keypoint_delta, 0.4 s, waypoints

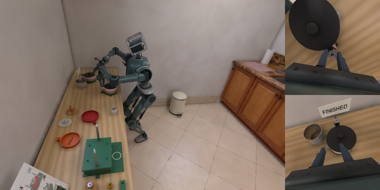R -543 820 1731, -69 71 -12, -18 0 98, 46. L -393 864 1493, -1 100 1, -59 0 -81, 29. Base. Camera 1769, 4 55 84, 100 -7 0

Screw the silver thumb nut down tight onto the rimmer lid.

R500500500 L500500500514500524486500476 B500500500
